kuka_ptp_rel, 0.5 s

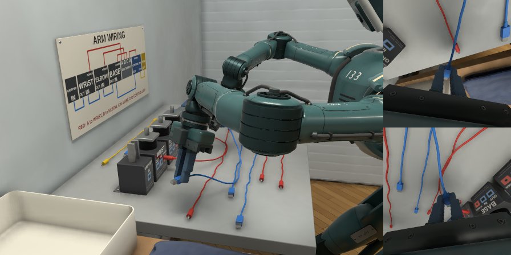R joints 105 33 -103 107 -96 93 -57, 469 -162 105, 21 -27 -94, 78 63 0, 14. L joints 101 42 -99 103 -101 95 -67, 496 233 103, 19 28 -94, -80 60 2, 14. Torso joints 296. Base. Camera 263 921 483, 27 -90 -34, -96 -27 -3

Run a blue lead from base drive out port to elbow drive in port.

R: PTP_REL {A1 -0.63, A2 5.50, A3 -0.06, A4 -2.07, A5 -3.61, A6 -6.40, A7 -22.47}
R: GRIP(0.0)
L: PTP_REL {A1 -2.43, A2 -16.71, A3 1.55, A4 -10.82, A5 -1.10, A6 -4.13, A7 -10.58}
L: GRIP(0.1)
